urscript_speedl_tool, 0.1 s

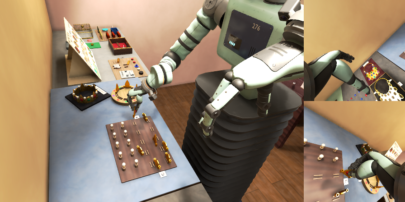R -39 559 681, 0 100 -1, -94 1 35, 0, tips 12 33 105, 20 45 106, 5 47 105. L 128 189 218, 0 100 0, 94 0 35, 81, tips 13 10 103, 18 -89 104, 3 -90 105. Base. Camera 651, 3 61 79, 100 -6 0

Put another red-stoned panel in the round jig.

speedl(in_tool([-0.122, 0.104, -0.002, 0.00, 0.02, 1.46]), a=5) # right
rq_move(255) # right
set_thumb([0.000, 0.000, 0.000]) # right
set_index([0.000, 0.000, 0.000]) # right
set_middle([0.000, 0.000, 0.000]) # right
speedl(in_tool([0.000, 0.000, 0.000, 0.00, 0.00, 0.00]), a=5) # left
rq_move(0) # left
set_thumb([0.000, 0.000, 0.000]) # left
set_index([0.000, 0.000, 0.000]) # left
set_middle([0.000, 0.000, 0.000]) # left
set_base([0.000, 0.000, 0.00])
